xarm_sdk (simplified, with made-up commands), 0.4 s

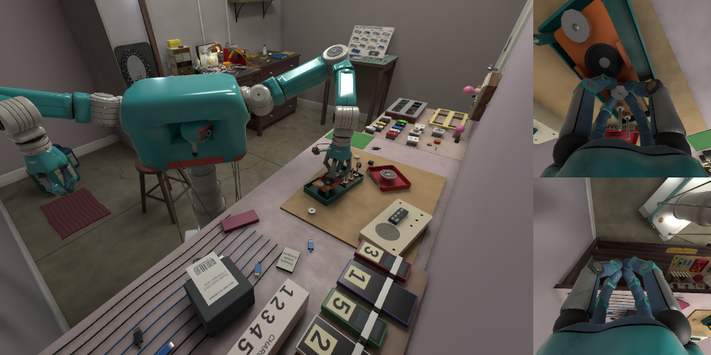R 369 -318 177, 0 0 -100, 3 100 0, 5, tips 0 -9 124, 9 0 124, 0 9 123, -9 0 123. L 317 503 65, 0 0 -100, -69 -72 0, 18, tips 0 13 122, 17 0 122, 0 -18 123, -13 0 121. Base. Camera 984 138 598, -79 13 -60, 18 98 -2
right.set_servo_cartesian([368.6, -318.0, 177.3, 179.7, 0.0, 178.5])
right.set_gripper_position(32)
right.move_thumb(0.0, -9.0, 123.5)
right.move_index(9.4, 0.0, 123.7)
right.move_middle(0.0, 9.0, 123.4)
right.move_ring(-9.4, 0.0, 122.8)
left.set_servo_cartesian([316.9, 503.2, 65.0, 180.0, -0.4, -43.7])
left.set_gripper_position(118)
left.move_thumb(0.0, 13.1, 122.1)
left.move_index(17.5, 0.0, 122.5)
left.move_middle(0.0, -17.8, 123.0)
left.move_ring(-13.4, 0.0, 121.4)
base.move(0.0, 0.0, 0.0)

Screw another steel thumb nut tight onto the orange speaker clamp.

right.set_servo_cartesian([368.4, -318.1, 177.3, 179.7, 0.0, 178.5])
right.set_gripper_position(27)
right.move_thumb(0.0, -8.8, 123.4)
right.move_index(9.8, 0.0, 123.4)
right.move_middle(0.0, 9.2, 122.7)
right.move_ring(-9.1, 0.0, 122.6)
left.set_servo_cartesian([317.3, 503.3, 60.3, 180.1, -0.4, -59.0])
left.set_gripper_position(12)
left.move_thumb(0.0, -10.2, 105.8)
left.move_index(-18.6, 0.0, 95.3)
left.move_middle(0.0, 19.2, 93.9)
left.move_ring(16.8, -1.0, 98.2)
base.move(-0.1, 0.0, 0.0)
